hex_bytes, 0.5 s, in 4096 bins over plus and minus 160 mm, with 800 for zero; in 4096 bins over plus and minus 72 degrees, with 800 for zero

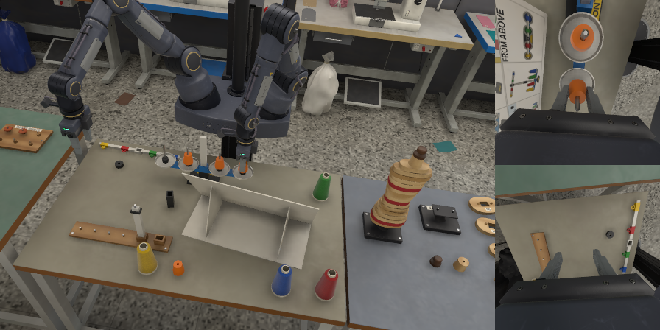R -488 862 945, 0 100 0, 14 0 99, 60. L 48 990 1008, 0 100 0, 15 0 99, 33. Base. Camera 1099, 4 70 71, 100 -6 0

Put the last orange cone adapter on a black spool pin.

80080080080080080074A7FF7F779D8008008008BC800800800
